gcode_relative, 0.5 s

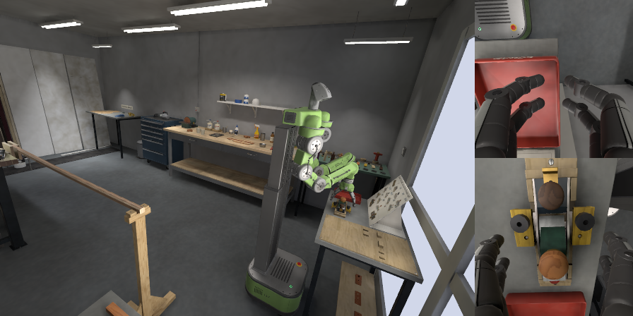R 336 129 59, 0 0 -100, -100 1 0, 126, tips 18 -74 147, 18 74 147, -18 74 146, -18 -74 146. L 307 422 53, 0 0 -100, 6 100 0, 26, tips 18 21 146, 18 -21 147, -18 -21 147, -18 21 147. Base. Camera 278 -1432 766, -44 84 -32, 87 49 8

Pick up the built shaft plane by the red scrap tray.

T1 G91 G1 X-0.1 Y1.0 Z-29.4 A0.0 B0.0 C0.0 S125.6
T2 G91 G1 X0.0 Y-0.3 Z-32.8 A0.0 B0.0 C0.0 S25.5
